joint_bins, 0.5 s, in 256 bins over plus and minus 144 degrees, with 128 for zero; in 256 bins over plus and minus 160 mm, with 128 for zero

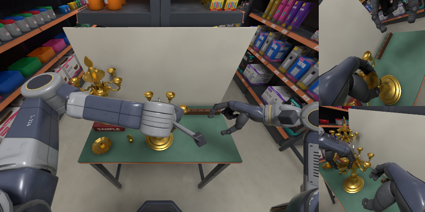R joints 80 46 -51 118 91 -91 7, 382 -215 290, -6 52 -85, 90 39 18, 56, tips 15 12 124, 24 82 125, 7 83 126, -10 41 66, -21 39 60. L joints 12 92 -85 116 53 -88 71, 392 -48 257, 12 9 -99, -86 51 -6, 31, tips 16 -24 124, 24 -70 126, 6 -69 126, -10 -40 65, -22 -39 58. Torso joints 591. Base. Head 0 47. Camera 113 -1 672, 68 0 -73, 0 -100 0

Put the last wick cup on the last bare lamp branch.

128 128 128 128 128 128 128 149 128 128 128 128 128 128 128 128 128 128 128 128 128 128 128 128 128 127 128 127 128 128 78 128 128 128 128 128 128 128 128 128 128 128 128 128 128 128 128 128 128 128 128 128
